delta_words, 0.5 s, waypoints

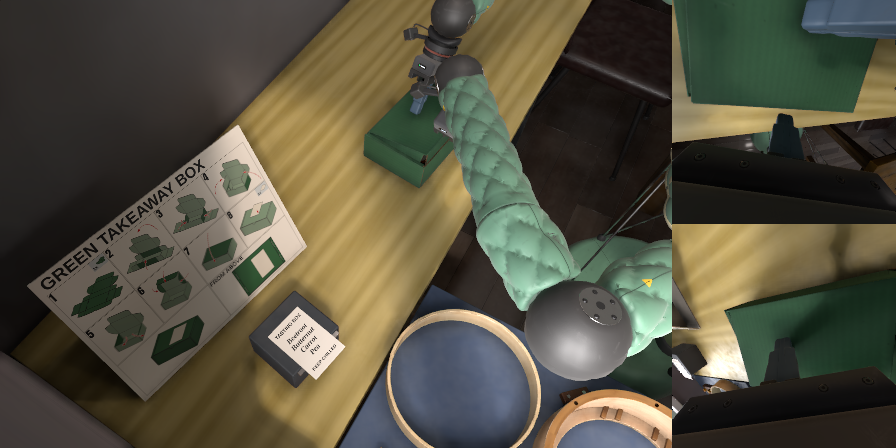R 179 874 864, -27 91 -33, 57 42 71, 0. L 262 869 786, 21 94 26, 59 -33 74, 0. Camera 976, 0 84 54, 100 0 0

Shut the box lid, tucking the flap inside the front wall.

R right 1 down 16 near 1 tipaway 0 open 1 L left 35 up 34 near 70 tipnear 4 tipleft 3
